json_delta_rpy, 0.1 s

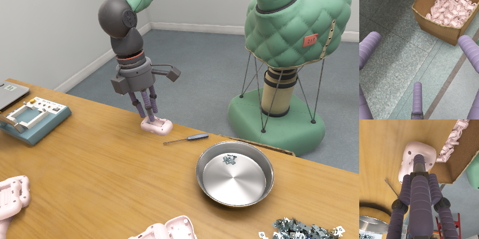R 406 -760 794, 10 1 -100, -99 -9 -10, 29. L 600 49 855, 6 -79 -62, -98 -17 13, 102. Camera 868 -761 1171, -72 12 -68, 29 95 -14

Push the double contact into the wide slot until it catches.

{"right": {"position": {"x": 3.0, "y": 1.2, "z": -0.1}, "rotation": {"roll": 1.9, "pitch": -0.2, "yaw": -3.3}}}
